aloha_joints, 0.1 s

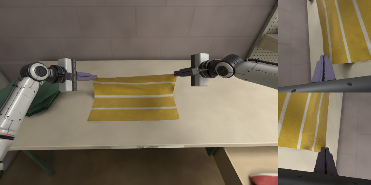R joints 89 43 -99 77 80 -25 -61, 735 -191 974, 73 39 -56, 61 1 79, 2. L joints 44 26 -16 76 55 -62 -94, 722 229 960, 71 -44 -55, -61 -2 -79, 2. Torso joints 357. Base. Head 0 40. Camera 155 0 1336, 77 0 -64, 0 -100 0
[0.769, 0.456, -0.277, 1.330, 0.959, -1.074, -1.648, 0.02, 1.547, 0.750, -1.732, 1.339, 1.398, -0.434, -1.059, 0.02, 0.357, 0.000, 0.000, 0.000, 0.000, 0.696]

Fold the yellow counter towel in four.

[0.742, 0.485, -0.269, 1.404, 0.961, -1.128, -1.594, 0.03, 1.578, 0.797, -1.752, 1.441, 1.350, -0.475, -0.968, 0.03, 0.355, 0.000, 0.000, 0.000, 0.000, 0.695]
